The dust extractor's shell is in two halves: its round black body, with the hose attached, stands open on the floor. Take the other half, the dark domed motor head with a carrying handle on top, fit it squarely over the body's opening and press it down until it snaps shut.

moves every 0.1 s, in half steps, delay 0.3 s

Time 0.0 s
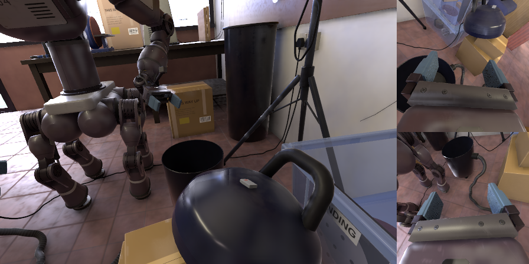C525 R373569349576536554556506417094e286536392 L470556429564535432434480428094e459484524

hold
L505498493498496502500
L514492484495492505500
L523486468489486510500
R500500500 L533480454484480513500
L539478443480474515500
L543478440481472517497
L543480438481472519500
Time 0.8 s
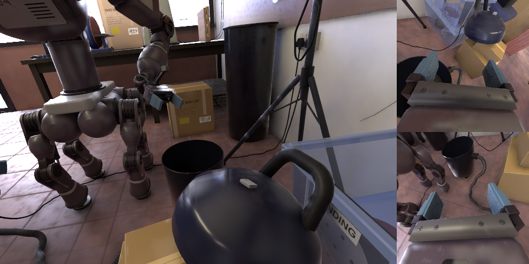C525 R373569349576536554556506417094e286536392 L474554423568535435442470424094e458488523

L543482438481472519500e505558459
L542482436481472517500
L542484436481472517497
L541484439481472517500
L541484439481472517500
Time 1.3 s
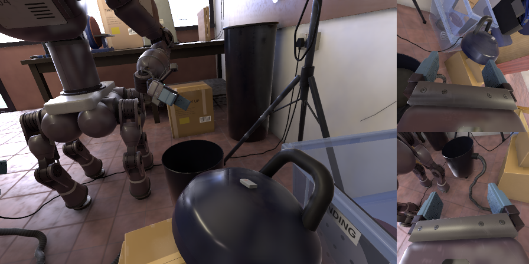C525 R373569349576536554556506417094e286536392 L486548407577536448469449420091e458503513

L540486437481472517500
L542488436481472517500
L542488436481472517500
L540488437479472518497
L540490437479474518500
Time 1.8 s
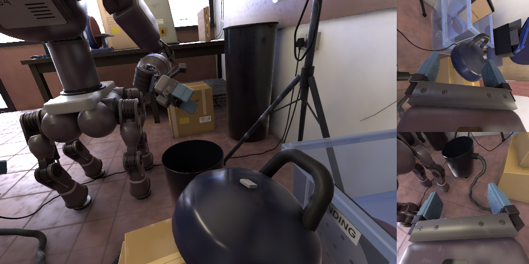C525 R373569349576536554556506417094e286536392 L497545390582541461499432426088e458520495

L540492437481474517500
L540492437481472517495
L540494437481472517500
L540494437481472517500
L540494437481472519500
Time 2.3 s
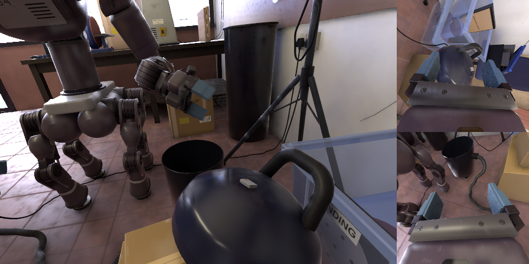C525 R373569349576536554556506417094e286536392 L508542373583549474528422443083e458533471

L540496437481472519500
L542498436481472517497
L542500436481472517500
L542500436481474517500
L545502438481474517500
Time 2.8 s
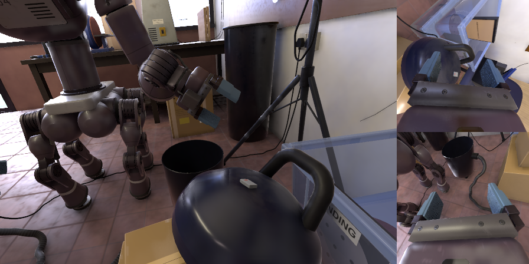C525 R373569349576536554556506417094e286536392 L519541357579559485553421468080e458538444

L545506438481472517500
L545508438481472517500
L545512440479472518496
L546518448481474517500
L546524456482476515495
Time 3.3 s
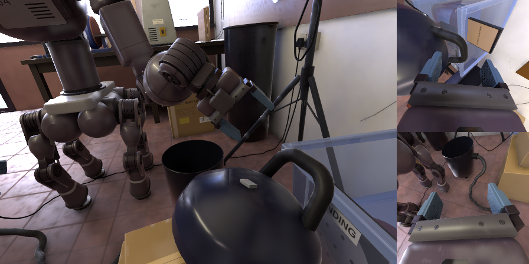C525 R373569349576536554556506417094e286536392 L531542340572569493569428497080e460535418

L540526469486480512500
L528524483489486510500
L515516493493492505500
L506508497
hold
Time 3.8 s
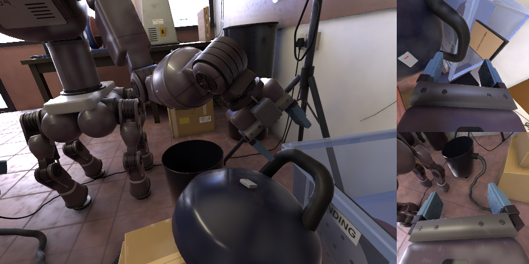C525 R373569349576536554556506417094e286536392 L541547330563578496576439521075e463528402

L500500502500500500500
L500500502500500500494
L508510499
L518524497500500500489
L530538497
L536548498502500500484
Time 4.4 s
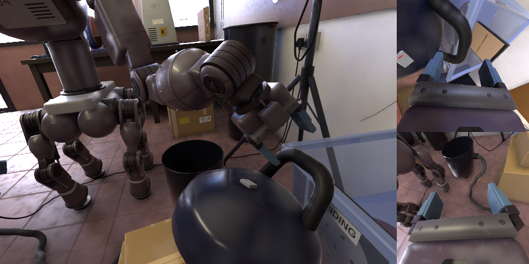C525 R373569349576536554556506417094e286536392 L542549330562578495577440524075e464528402

L538548498
L534542497500500500496
L528532498
L520526499
L512516500
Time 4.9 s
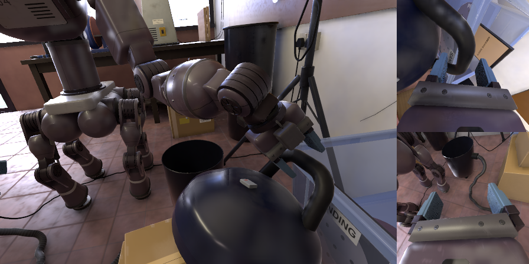C525 R373569349576536554556506417094e286536392 L551559329562578496576440523055e469524399

L504506499
hold
L500500500500500500460
L500500500500500500460
L500500500500500500460
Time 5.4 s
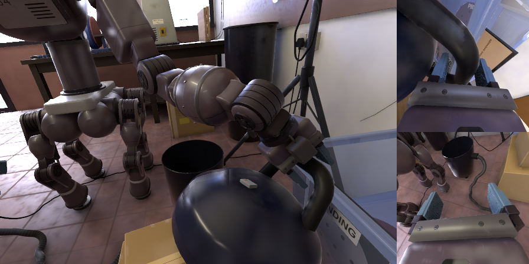C525 R373569349576536554556506417094e286536392 L555564329562578496576440523055e471522398

hold
L500500500500500500460
L500500500500500500466
hold
hold
hold
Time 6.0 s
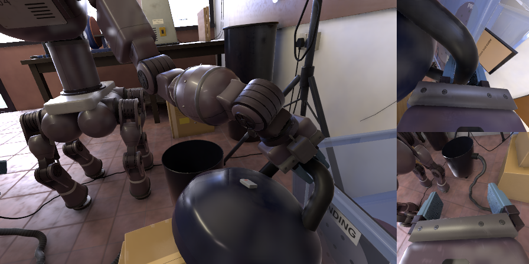C525 R373569349576536554556506417094e286536392 L555564329563578496576440523030e471522398

hold
L491494497
L483486495
L470474491500500500500
L461468486500500500500
L451464484500500500500
L442460479
L429454475498500498500
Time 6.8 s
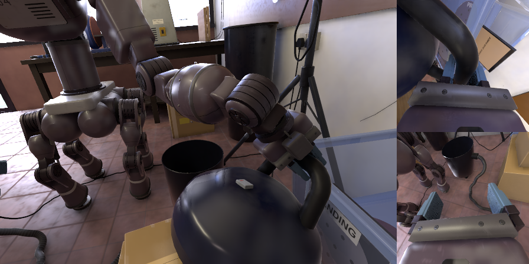C525 R373569349576536554556506417094e286536392 L551559328564577497575438523030e468524398

L423452474498500498500
L419444473498500498500
L421436474498500498500e455510485
L429420475497500494500e460502480
L438422480497500496500
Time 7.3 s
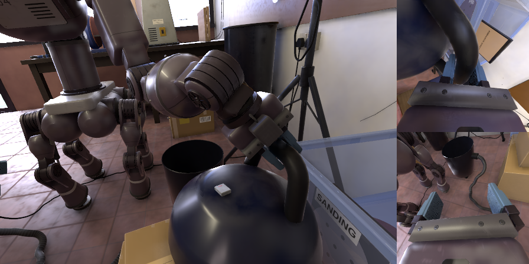C525 R373569349576536554556506417094e286536392 L533549322565576498575437521030e459528398

L451420486
L468424491498500498500
L485432494497500496500
L493450495
L498466498
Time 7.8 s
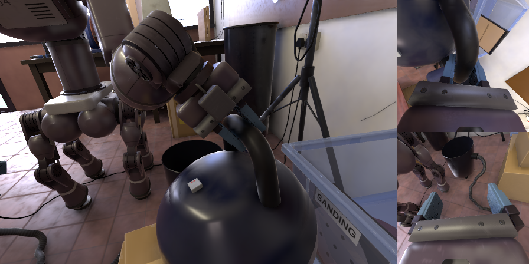C525 R373569349576536554556506417094e286536392 L519533318567574498573435521030e453528394

L498478500
hold
hold
hold
hold
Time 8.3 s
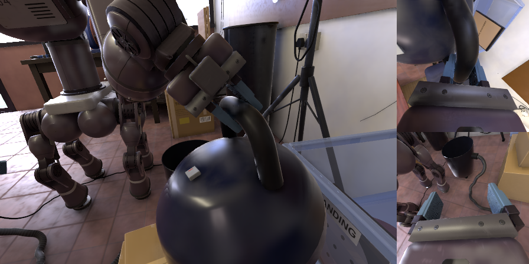C525 R373569349576536554556506417094e286536392 L518528318568574497572435522030e453527392

L498486502
hold
L496486503
hold
hold
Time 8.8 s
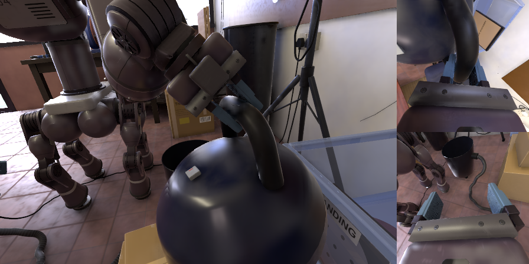C525 R373569349576536554556506417094e286536392 L519527318568574497572435522030e453527392

hold
hold
hold
hold
hold
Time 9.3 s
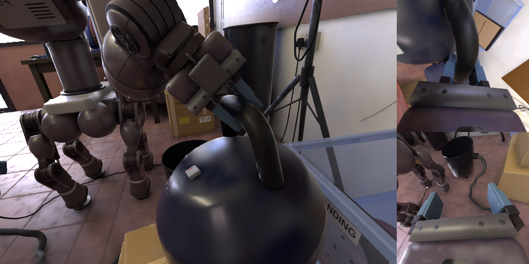C525 R373569349576536554556506417094e286536392 L519527318568574497572434522030e453527392

hold
hold
hold
hold
hold
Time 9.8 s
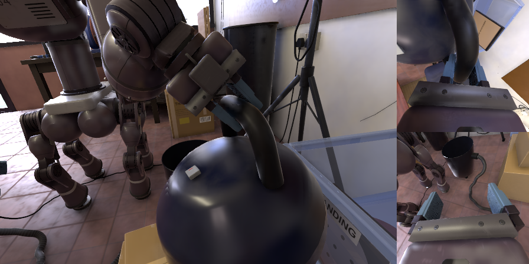C525 R373569349576536554556506417094e286536392 L518527318568574497572434522030e453527392

hold
hold
L496488503
L494488513502506500500
L492488526502510500500
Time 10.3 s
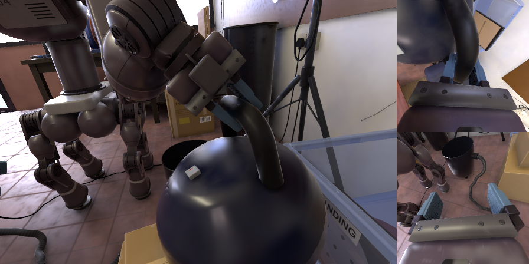C525 R373569349576536554556506417094e286536392 L518527318568574497572434522030e453527392

L487488545502516500500
L485488557502520498500
L482490574502526498500
L477492585500530498500
L473496598500534500500
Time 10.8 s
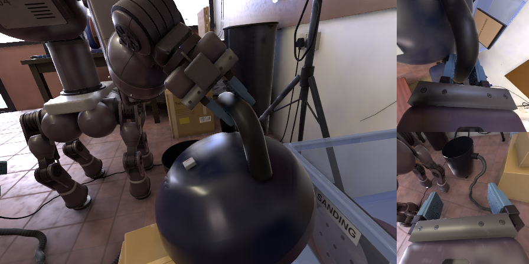C525 R373569349576536554556506417094e286536392 L516527325567574490574435514030e452532401

L474498603502538500500
L474498605502538498500
L473500606502536498500
L471500606502536498500
L471502606502538498500e485490644
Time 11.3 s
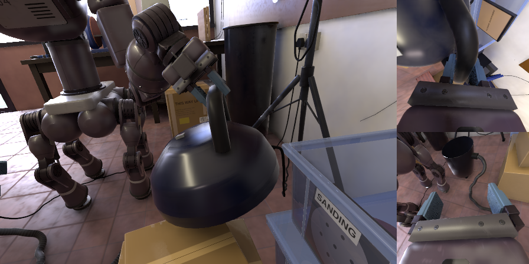C525 R373569349576536554556506417094e286536392 L510529349560574469575435489030e451540432

L469504606500538500500e482478649
L469506606500538502500e484464651
L469508606502538502500
L469508606502538500500
L469510606502538498500
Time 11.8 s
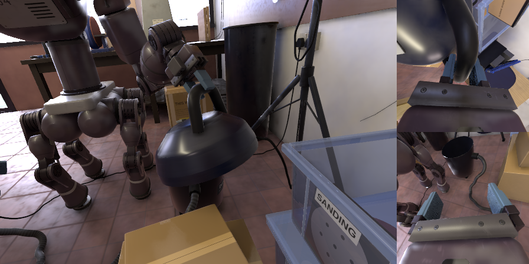C525 R373569349576536554556506417094e287535392 L502533375546573449566434465030e447536470

L471512606502538498500e480408639
L470512604502538498500e482396626
L470514604502536500500e491382617
L471516606502536500500
L471520606502538498500
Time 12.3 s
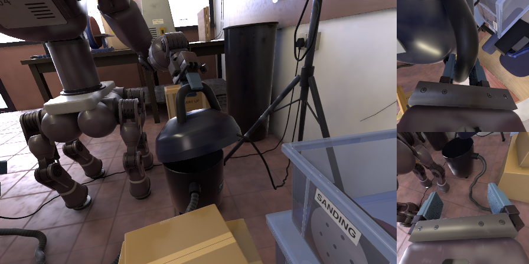C525 R373569349576536554556506417094e286536392 L495538401525573436549434443030e443514508

L472522604502538498500e527354577
L474524599502536498500e529370554
L476524591502532500500e522398535
L479524582502528500500
L482520566502524498500
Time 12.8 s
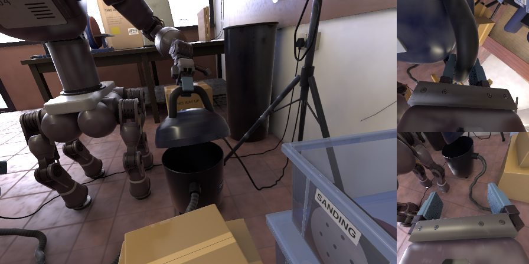C525 R373569349576536554556506417094e286535392 L487546427502573431527433430030e447479530

L486518553502520498500
L490514538500516498500
L492510528500510500500
L494502515
L497496509502502500500
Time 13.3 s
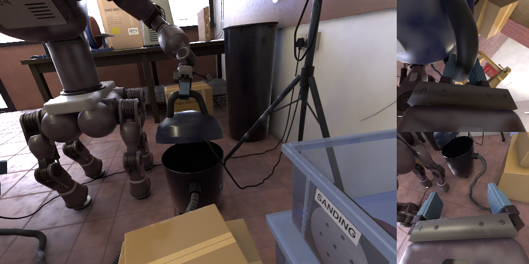C525 R373569349576536554556506417094e286536392 L483554443487573433511434426030e446472533

hold
hold
hold
hold
hold
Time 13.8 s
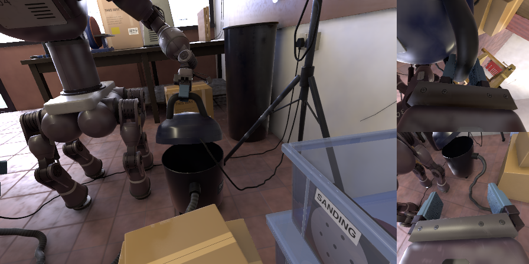C525 R373569349576536554556506417094e286536392 L482556444485573434509434425030e445472533

L500492502
hold
hold
hold
hold
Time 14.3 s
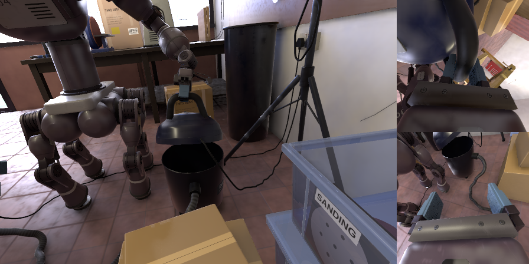C525 R373569349576536554556506417094e286536392 L482556444485573434509434425030e446472533

hold
hold
hold
L501496504
L503506504
L504514499504500499500
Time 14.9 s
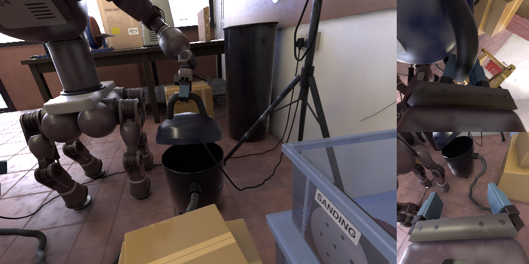C525 R373569349576536554556506417094e286536392 L482556444485573434509434425030e446472533

L505520491508500499500
L503524479514500498500
L501526469516500499500
L500522465518502501500
L499520466518502501500
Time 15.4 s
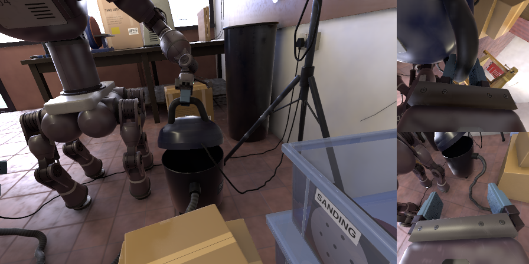C525 R373569349576536554556506417094e286536392 L483563442487577438509439422030e451475530

L499518466516500499500
L499518468514500500500
L499518472514500500500
L498516476512502500500
L497514480510502500500
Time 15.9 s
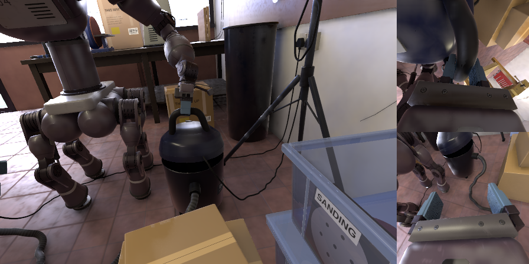C525 R373569349576536554556506417094e286536392 L483571433487587452509453412030e461483524

L497512482510500500500
L499510484508500501500
L500506488506500501500
L498504490504500501500
L499502492504500501500
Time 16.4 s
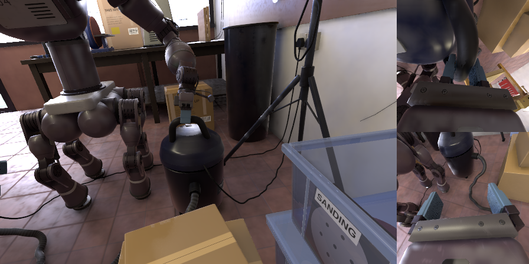C525 R373569349576536554556506417094e286536392 L483576427487592462508463408030e465492518

L499500494
L500498498500502502500
hold
hold
hold
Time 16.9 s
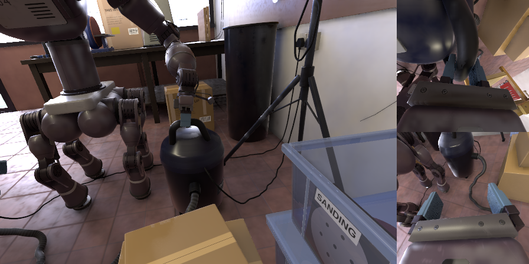C525 R373569349576536554556506417094e286536392 L482578426488593465509466406030e466494516

hold
hold
hold
L502504498
L500508498
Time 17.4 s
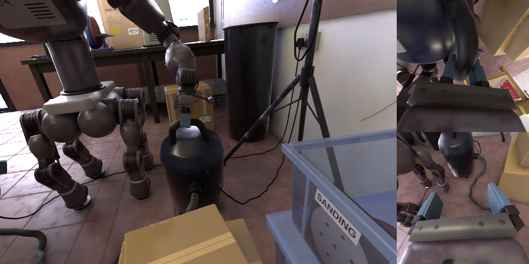C525 R373569349576536554556506417094e286536392 L482578426488593465509466406030e466494516

L500512498
L500518498e494516491
L498522500e494516491
L498526500
hold
hold
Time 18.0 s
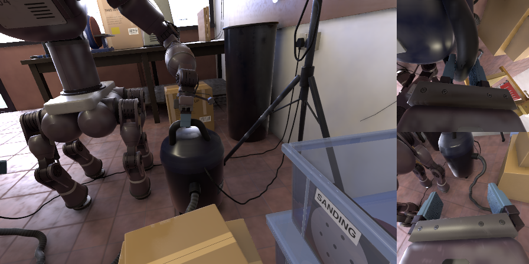C525 R372569349576536554556506417094e286536392 L482578426488593465509465407030e465495516

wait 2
L500514500
L500506500
L498500502
L498494502
L498490502
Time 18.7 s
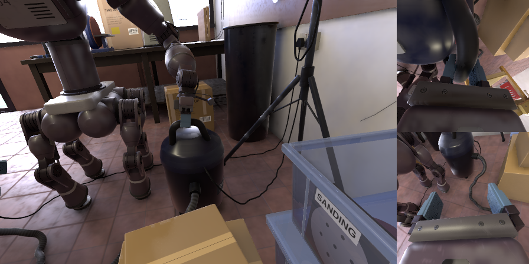C525 R373569349576536554556506417094e286536392 L482579426488593464509465407030e465494516

L498486502
hold
hold
L498500500500502500536
L500504500
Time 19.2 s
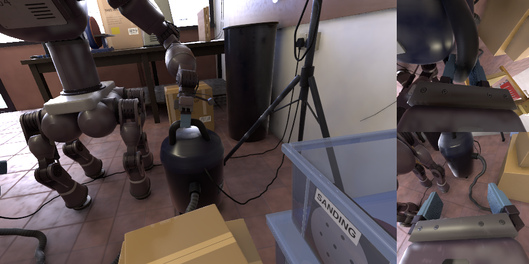C525 R373569349576536554556506417094e286536392 L482579426487593465509466406030e465494516

L500506500
L500506502500500500540
L501492506500500500533
L504472512500500500525
L507448517e502462522
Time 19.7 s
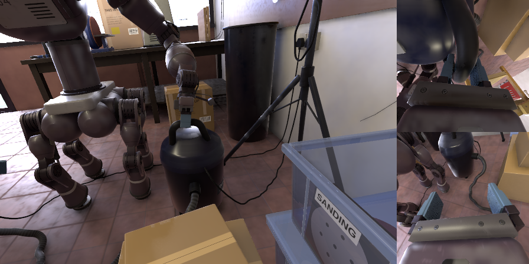C525 R373569349576536554556506417094e286536392 L482579426487593465508466406049e466494516

L507430521500500502506e501448530
L507420521
L507420517500502500506
L504434512
L501454506
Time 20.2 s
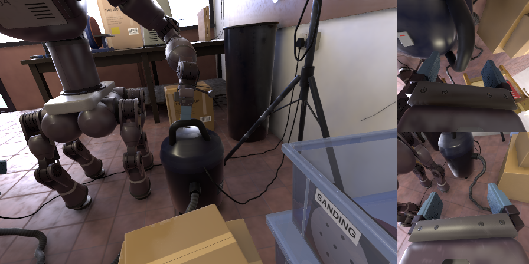C525 R373569349576536554556506417094e286536392 L484567430487593465509466406087e466484521

L500478502
Le493500505
hold
hold
hold
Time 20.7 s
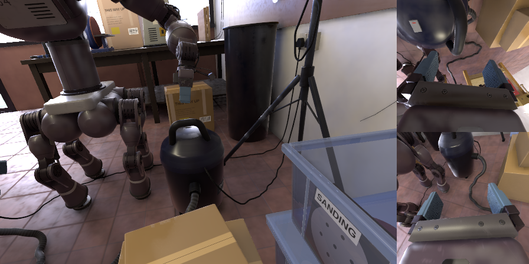C525 R373569349576536554556506417094e286536392 L484555432487593465508466406093e467475524

L500500500
hold
hold
hold
hold
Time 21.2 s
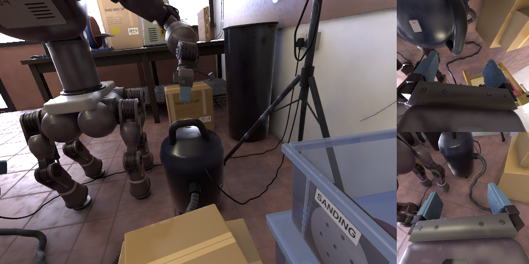C525 R373569349576536554556506417094e286536392 L484555432487593465508466406093e467476524

hold
hold
hold
hold
hold
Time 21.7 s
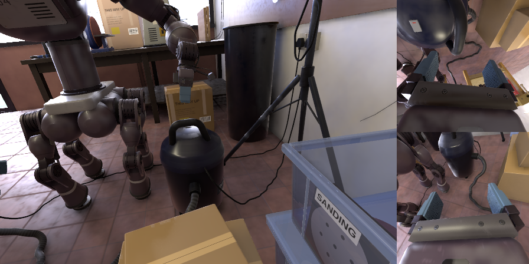C525 R373569349576536554556506417094e286536392 L484555432486593465508466406093e467476524

done
